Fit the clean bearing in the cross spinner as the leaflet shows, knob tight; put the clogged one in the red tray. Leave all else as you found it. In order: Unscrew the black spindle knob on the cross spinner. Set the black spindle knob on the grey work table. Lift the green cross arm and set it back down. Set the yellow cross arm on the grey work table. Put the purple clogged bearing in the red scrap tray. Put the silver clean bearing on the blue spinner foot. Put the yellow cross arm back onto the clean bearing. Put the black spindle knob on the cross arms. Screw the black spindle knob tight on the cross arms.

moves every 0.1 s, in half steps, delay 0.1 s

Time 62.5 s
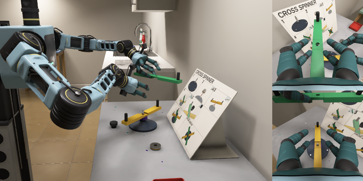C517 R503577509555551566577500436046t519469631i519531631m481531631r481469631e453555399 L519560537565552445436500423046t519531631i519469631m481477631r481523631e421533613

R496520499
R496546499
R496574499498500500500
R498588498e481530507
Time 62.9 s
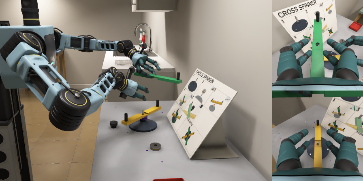C517 R503581510555551566577500436046t519469631i519531631m481531631r481469631e452557399 L519560537565552445436500423046t519531631i519469631m481477631r481523631e421533613

R498592498e479532510
R498586498e479530510
R498570498e483526509
R496552499e487520508
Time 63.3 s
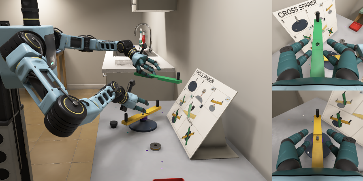C517 R503596510555552566577500436046t519469631i519531631m481531631r481469631e448562401 L519560537565552445436500423046t519531631i519469631m481477631r481523631e421533613

R496530499e493512505
R498514498e496504503
Re500500502
hold
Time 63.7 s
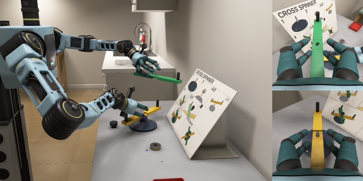C517 R503602509555552566577500436046t519469631i519531631m481531631r481469631e446565402 L519560537565552445436500423046t519531631i519469631m481477631r481523631e421533613

hold
hold
hold
R498498498
hold
R500498498
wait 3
Rm500492500r500508500
Rm500491501r500509501
Rm500487498r500513498
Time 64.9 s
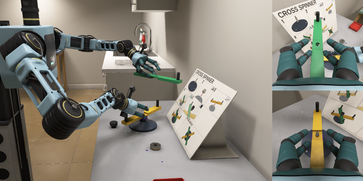C517 R503602509555552566577500436046t519469631i519531631m481530631r481470631e446564402 L519560537565552445436500423046t519531631i519469631m481477631r481523631e421533613

Rm500487498r500513498
Rm500486496r500515496
Rm500486496
Rm500486496r500514496
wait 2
R498476498
R498452498
